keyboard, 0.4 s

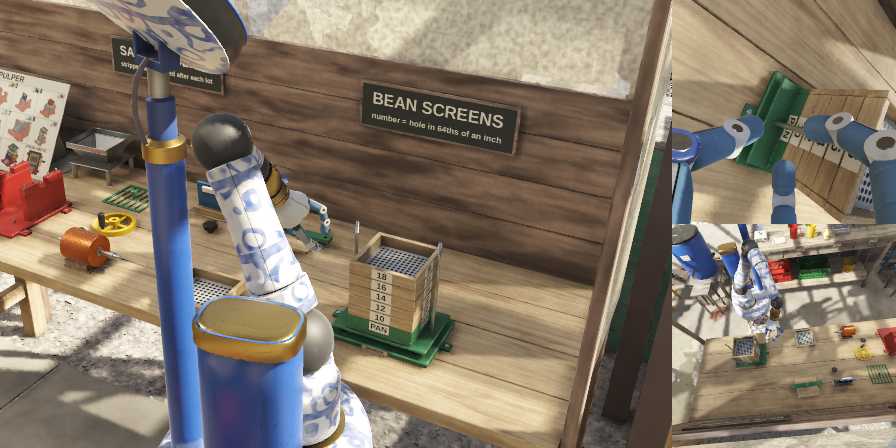R -22 857 1536, 51 80 32, 82 -35 -46, 33, tips 0 -25 147, 21 12 146, -21 12 146. Base. Camera 1859, 1 47 88, 100 -3 0

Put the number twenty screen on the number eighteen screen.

> a53 f19 w36 i1 q16
